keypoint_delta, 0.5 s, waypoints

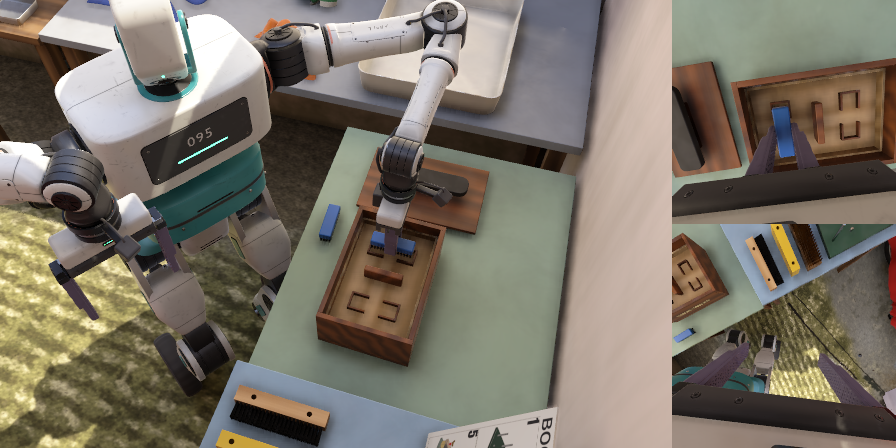R -330 852 491, 0 100 0, -80 0 -60, 128. L 100 1084 723, 0 100 -2, -32 -2 -95, 27. Base. Camera 1190, -1 81 58, 100 2 0

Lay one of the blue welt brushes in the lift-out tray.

R500500500499501500499500500 L500520500509500524492499474 B501500500
